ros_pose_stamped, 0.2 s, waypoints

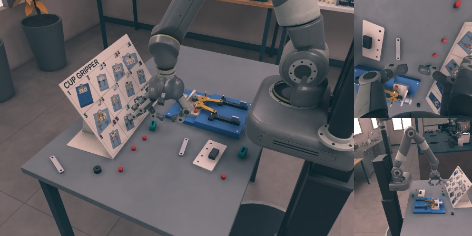R 429 95 111, -1 -1 -100, 97 23 -1, 22, tips 0 -24 158, 30 122 159, 0 22 160, -30 125 157. Base. Camera 62 821 750, 33 -72 -61, -91 -42 0
pose: {position: {x: 0.4292, y: 0.0950, z: 0.1112}, orientation: {x: -0.620, y: -0.784, z: 0.005, w: 0.001}}
gripper: {position: 0.0220}
thumb: {thumb_x: 0.0000, thumb_y: -0.0237, thumb_z: 0.1583}
index: {index_x: 0.0303, index_y: 0.1223, index_z: 0.1591}
middle: {middle_x: 0.0000, middle_y: 0.0216, middle_z: 0.1604}
ring: {ring_x: -0.0303, ring_y: 0.1250, ring_z: 0.1567}
base: {forward: 0.0000, left: 0.0000, turn_left: 0.000}

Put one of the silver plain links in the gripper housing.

pose: {position: {x: 0.4828, y: 0.1772, z: 0.1109}, orientation: {x: -0.365, y: -0.931, z: 0.000, w: 0.000}}
gripper: {position: 0.0229}
thumb: {thumb_x: 0.0000, thumb_y: -0.0239, thumb_z: 0.1584}
index: {index_x: 0.0303, index_y: 0.1244, index_z: 0.1573}
middle: {middle_x: 0.0000, middle_y: 0.0217, middle_z: 0.1603}
ring: {ring_x: -0.0303, ring_y: 0.1246, ring_z: 0.1571}
base: {forward: 0.0003, left: 0.0000, turn_left: 0.001}
